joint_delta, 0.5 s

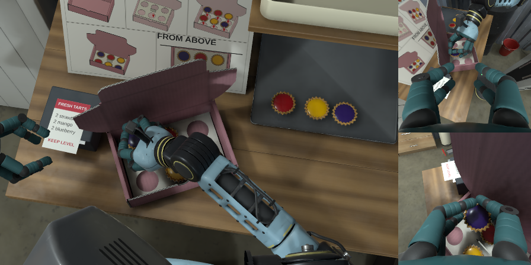R joints 4 19 -40 113 29 -57 75, 418 37 119, 39 62 -68, 85 -53 0, 0, tips 19 12 119, 19 27 131, -19 59 130, -19 -9 131. L joints 7 82 -22 124 -60 54 -157, 374 180 253, 6 -76 -64, -100 -8 0, 36, tips 19 26 131, 19 -26 131, -19 -26 131, -19 26 131. Torso joints 820. Base. Camera 33 -100 1255, 33 -1 -94, -8 -100 -2

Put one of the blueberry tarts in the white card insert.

R500494494468503526485500t500500500i500500500m500493501r500507497 L500500500499500500499501t500500500m500500500r500500500
